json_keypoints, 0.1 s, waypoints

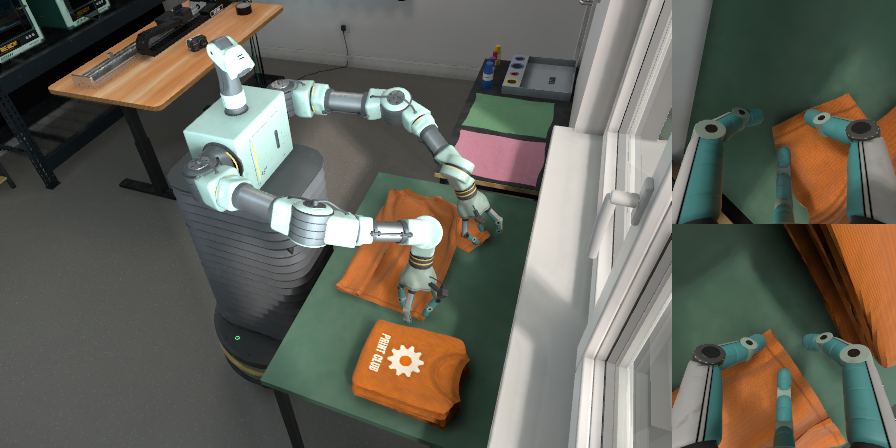R 620 -227 20, -1 -29 -96, -90 -42 14, 47, tips 0 -32 147, 28 16 147, -27 16 146. L 732 115 23, 42 -1 -91, -48 -85 -21, 53, tips 0 35 146, 30 -17 147, -30 -18 146. Base. Camera 842 -1000 1094, -35 64 -68, 91 40 -9
{"right": {"points": [622.0, -192.6, 135.1, 650.2, -213.2, 15.5, 590.2, -241.4, 25.0], "thumb": [0.0, -31.8, 146.7], "index": [27.6, 15.8, 146.7], "middle": [-26.7, 15.5, 146.3]}, "left": {"points": [681.6, 116.6, 131.5, 714.7, 83.7, 15.1, 749.9, 146.1, 30.5], "thumb": [0.0, 34.6, 146.3], "index": [30.4, -17.4, 146.9], "middle": [-29.6, -17.6, 146.4]}, "base": [0.0, 0.0, 0.000]}

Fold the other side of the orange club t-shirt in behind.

{"right": {"points": [621.9, -191.3, 131.0, 645.0, -214.8, 12.4, 595.9, -237.9, 20.1], "thumb": [0.0, -25.3, 145.2], "index": [20.0, 11.7, 144.2], "middle": [-20.6, 11.5, 144.3]}, "left": {"points": [679.6, 116.5, 127.3, 716.2, 88.7, 12.1, 745.5, 141.8, 25.3], "thumb": [0.0, 29.6, 144.8], "index": [22.3, -13.3, 144.3], "middle": [-23.1, -13.6, 144.4]}}
